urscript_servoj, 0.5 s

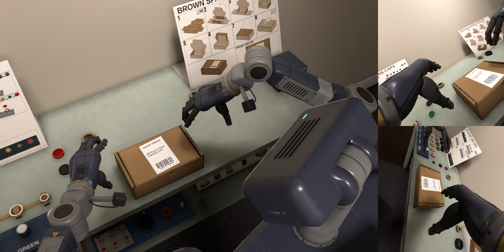R joints 42 81 -63 99 87 -79 -8, 482 -91 968, 5 -1 -100, 49 87 2, 96, tips 15 -12 123, 21 106 124, 4 106 125, -13 107 122, -28 104 103. L joints 83 100 -104 117 11 -1 94, 504 209 959, 45 -42 -79, -78 26 -57, 96, tips 15 13 123, 21 -104 125, 4 -106 125, -13 -107 122, -27 -101 104. Torso joints 466. Base. Camera -99 283 1758, 57 -31 -76, -50 -87 -2
servoj([0.7382, 1.4221, -1.1023, 1.7347, 1.5203, -1.3875, -0.1317]) # right
rq_move(0) # right
set_thumb([0.015, -0.012, 0.123]) # right
set_index([0.021, 0.106, 0.124]) # right
set_middle([0.004, 0.106, 0.125]) # right
set_ring([-0.013, 0.107, 0.122]) # right
set_little([-0.028, 0.104, 0.103]) # right
servoj([1.4561, 1.7395, -1.8089, 2.0385, 0.1949, -0.0213, 1.6483]) # left
rq_move(0) # left
set_thumb([0.015, 0.013, 0.123]) # left
set_index([0.021, -0.104, 0.125]) # left
set_middle([0.004, -0.106, 0.125]) # left
set_ring([-0.013, -0.107, 0.122]) # left
set_little([-0.027, -0.101, 0.104]) # left
set_torso([0.466])
set_base([0.000, 0.000, 0.0000])

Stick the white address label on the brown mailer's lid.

servoj([0.8594, 1.3915, -1.0293, 1.7332, 1.5537, -1.4158, -0.1882]) # right
set_thumb([0.015, -0.013, 0.123]) # right
set_index([0.021, 0.105, 0.124]) # right
set_middle([0.004, 0.107, 0.125]) # right
servoj([1.5484, 1.7305, -1.7930, 1.9910, 0.2344, 0.0917, 1.6730]) # left
set_thumb([0.015, 0.012, 0.122]) # left
set_index([0.021, -0.106, 0.124]) # left
set_little([-0.028, -0.104, 0.102]) # left
set_base([0.000, 0.000, -0.0001])
